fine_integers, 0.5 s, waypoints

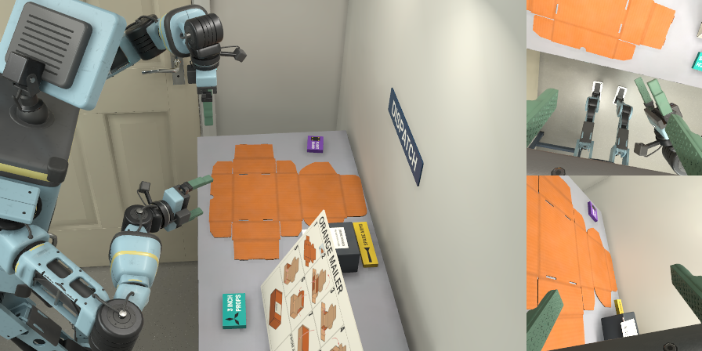R 472 -20 1031, 75 63 -20, 27 -2 96, 110. L 500 63 1256, 0 0 -100, 0 -100 0, 110. Base. Camera 527 -1294 2200, 6 75 -65, 100 -8 0
47215,-2006,103070,10893,18513,16607,11000,50006,6311,125601,-31413,10,10,11000,0,0,0

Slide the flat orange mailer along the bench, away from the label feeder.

46882,-1337,103150,10417,18669,16597,11000,50023,5409,125512,-31927,10,202,11000,1,11,-1
